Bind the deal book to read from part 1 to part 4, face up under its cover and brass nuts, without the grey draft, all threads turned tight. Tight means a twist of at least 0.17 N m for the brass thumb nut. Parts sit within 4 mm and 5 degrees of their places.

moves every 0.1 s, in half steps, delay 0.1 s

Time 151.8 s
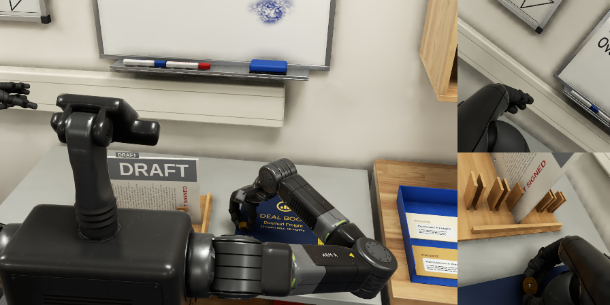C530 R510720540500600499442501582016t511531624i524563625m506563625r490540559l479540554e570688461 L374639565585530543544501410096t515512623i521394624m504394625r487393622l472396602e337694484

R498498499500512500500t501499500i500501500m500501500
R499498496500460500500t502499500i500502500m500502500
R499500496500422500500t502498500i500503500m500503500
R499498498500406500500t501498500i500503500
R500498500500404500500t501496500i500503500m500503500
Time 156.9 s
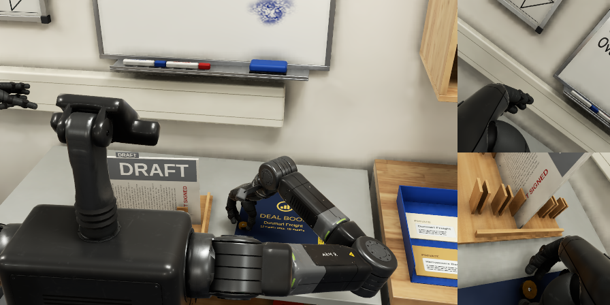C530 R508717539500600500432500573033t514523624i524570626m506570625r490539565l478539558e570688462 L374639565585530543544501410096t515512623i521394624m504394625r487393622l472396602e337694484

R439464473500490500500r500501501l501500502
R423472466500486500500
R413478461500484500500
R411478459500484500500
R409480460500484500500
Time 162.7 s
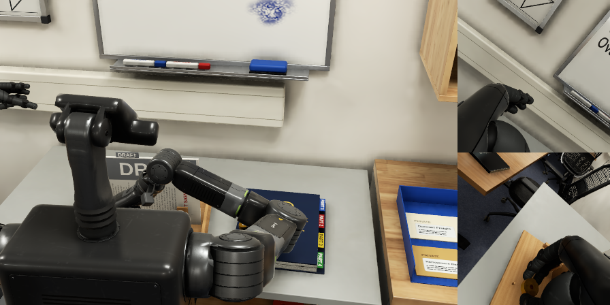C530 R439713522500600500401500510016t515530624i524560625m506562625r490541557l478541551e532689496 L374639565585530542544501410096t515512623i521394624m504394625r487393622l472396602e337694484

R613494491500486500500e585488455
R613494489498486499500e578484452
R613494491498488499500e573484448
R612494493500488500500
R607496499500486500500
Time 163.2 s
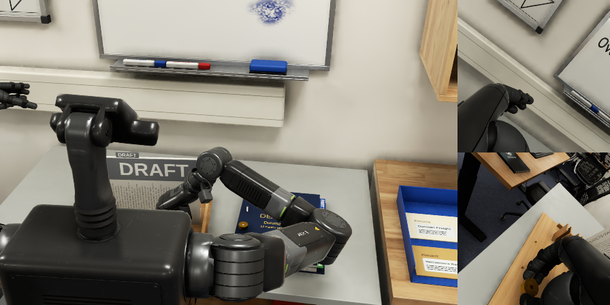C530 R469712520500600500400500498016t515530624i524560625m506562625r490543556l478542550e554686483 L374639565585530543544501410096t515512623i521394624m504394625r487393622l472396602e337694484

R597496516498486499500
R590494536498486499500
R578494560500488500500
R566494578500488500500
R558496586499486498500
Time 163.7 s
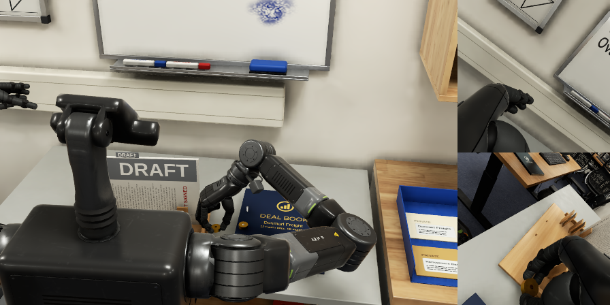C530 R494711528499600500401499486016t515530624i524560625m506562625r490543556l478542550e563683476 L374639565585530543544501410096t515512623i521394624m504394625r487393622l472396602e337694484

R557496591499486498500
R554496589501488498500
R551498586502490499500
R544508573501490498500
R536514557501492498500
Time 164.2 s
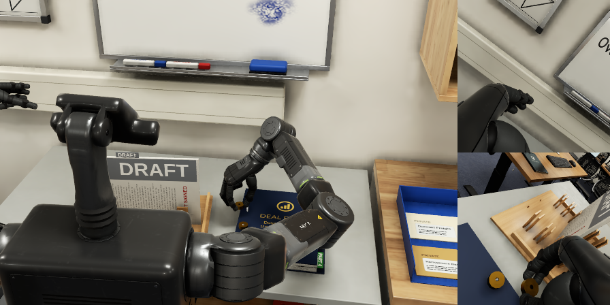C530 R508711551499600499403499475016t515530624i524560625m506562625r490543556l478542550e551678489 L374639566585530543544501410096t515512623i521394624m504394625r487393622l472396602e337694484

R521510532
hold
hold
hold
hold
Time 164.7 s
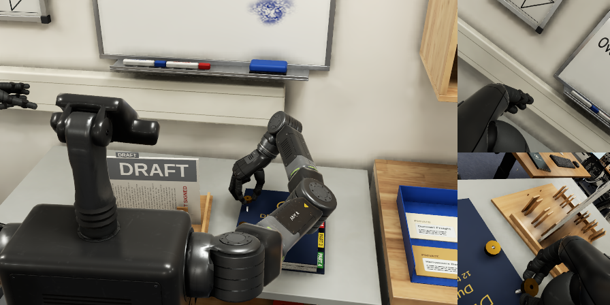C530 R513713559500600500404500472016t515530624i524560625m506562625r490543556l478542550e545674495 L374639565585530543544501410096t515512623i521394624m504394625r487393622l472396602e337694484

hold
R499500498m499492496
R499500498
hold
hold
hold
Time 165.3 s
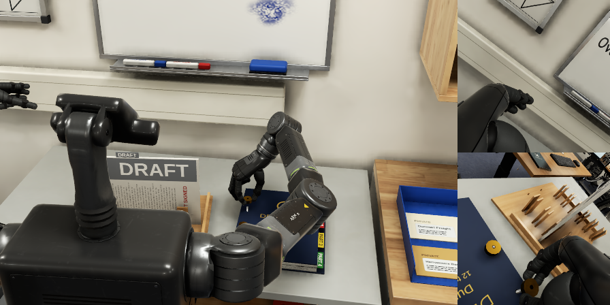C530 R513713559500600500404500472016t515530624i524560625m505562625r490543556l478542550e544674495 L374639565585530543544501410096t515512623i521394624m504394625r487393622l472396602e337694484

R501502498i499493498m500494497
R501506498
R501508496
R501506496
R501506498
R499508498
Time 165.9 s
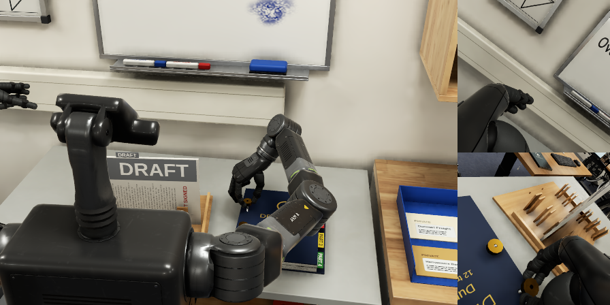C530 R513715559500600500404500472016t515530624i524560626m506562624r490543556l478542550e545675495 L374639565585530543544501410096t515512623i521394624m504394625r487393622l472396602e337694484

R499510498
R501510498
R501510498
R501508498
R501508498
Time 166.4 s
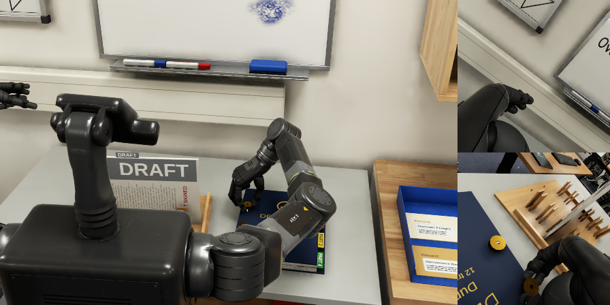C530 R513718559500600500404500472016t515530624i524560626m506562624r490543556l478542550e544677495 L374639565585530543544501410096t515512623i521394624m504394625r487393622l472396602e337694484

R501508498
hold
R501502498
R501498498
hold
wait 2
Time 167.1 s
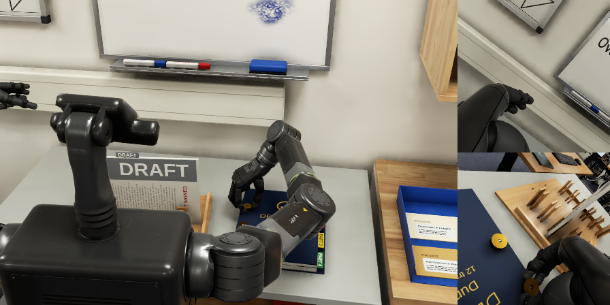C530 R513720559500600500404500472016t515530624i524560626m506562624r490543556l478542550e544677495 L374639565585530543544501410096t515512623i521394624m504394625r487393622l472396602e337694484

hold
Rt500514496m500494498
Rt500507498i499496499m500497499
Rt501500500i500499500m500499500
R501498498t500499500i500501500m500501500
Rt500499500i500502500m500502500
Rt500498500i500502500m500502500
Rt500498500i500503500m500503500
Rt500495500i500508500m500505500r500499504l500498503
Rt500497500l500499503
Rr500497504l501498506
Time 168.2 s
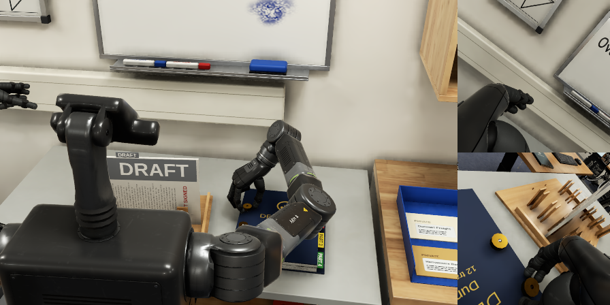C530 R513720559500600500404500472028t515525624i524567626m506568625r490542558l478541552e544677495 L374639565585530543544501410096t515512623i521394624m504394625r487393622l472396602e337694484

Rr500499505l501499503
Rt500503500i499496499m501500500r500499506l501499505
R501498498500498500500t501508499i499494499m501498500r500500503l500500502
R501498498500500500500t500505500m500496500r500500503l500500503
R499498498500506500500t500503500i500496500
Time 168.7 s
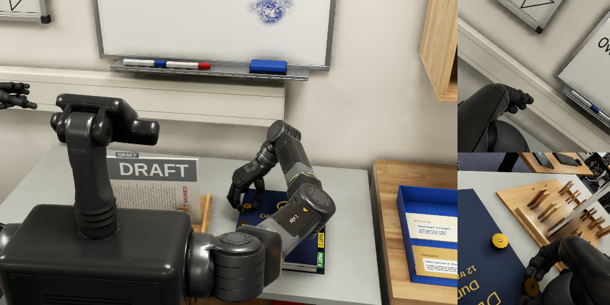C530 R513720559500600500404500471023t515528624i523566625m507568625r490540565l479539558e544677495 L374639565585530543544501410096t515512623i521394624m504394625r487393622l472396602e337694484

R501498498500530500500t500497500i500497500m500496500
R502498499502570499500t500499500i501500500m500499500
R501498498502600499500t500504499i500500499m500499500r500500499l500500499
R503498497501608502500t501510498i500498499m500498499r500500497l500500497
R501498498501608502500t501512497i499496499m500496498l501500497e562512430
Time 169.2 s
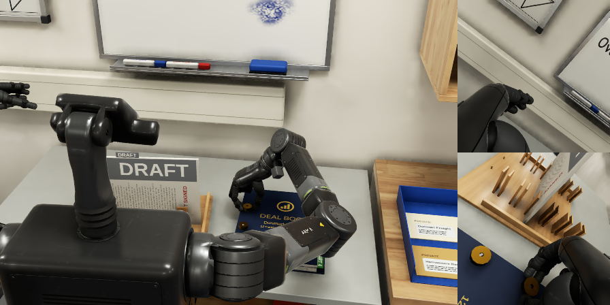C530 R513720559501600500403501525020t515529624i524564625m506565625r490540566l479539559e554682485 L374639565585530542544501410096t515512623i521394624m504394625r487393622l472396602e337694484

R499498498502604501500t501509498i499495499r500500497
R498498499502600501500m500495498r500500497l501501498e518530460
R498498499501602502500l500500498e484564477
R500498500500606500500r500500497l500500498e469562494
R502498499500608500500t502509498r500500497l500500498
